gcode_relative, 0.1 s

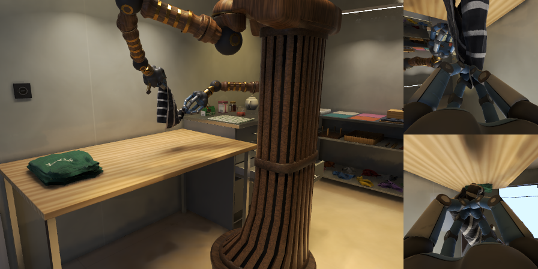R 628 -1 1052, 20 81 -55, -56 56 61, 5, tips 0 -15 174, 12 -3 173, 2 10 172, -12 -2 173. L 653 178 1229, 39 -81 -44, 50 59 -63, 0, tips 0 7 182, 15 -1 176, 3 -11 183, -11 -1 182. Base. Camera -762 1294 1319, 68 -70 -22, -72 -69 0

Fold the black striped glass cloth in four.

T1 G91 G1 X-1.9 Y2.7 Z-14.4 A-0.8 B-0.4 C-0.4 S0.0
T2 G91 G1 X-2.2 Y-0.5 Z11.8 A0.2 B0.0 C0.8 S0.0
